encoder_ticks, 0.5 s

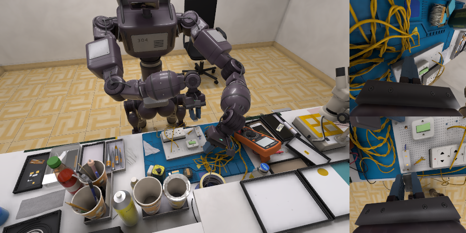R joints 92 15 -60 85 -139 95 74, 673 154 89, 38 4 -92, 9 -100 0, 20. L joints 79 44 -42 63 -88 70 10, 831 165 38, 8 -57 -82, -23 -81 54, 0. Torso joints 127. Camera 1257 -53 681, -71 13 -70, 19 98 -1
3096,2215,1369,3016,463,3130,2894,20,2945,2554,1565,2762,1050,2844,2159,0,127

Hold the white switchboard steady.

3110,2197,1369,2910,464,3072,2849,1,2943,2550,1564,2756,1049,2841,2153,0,126
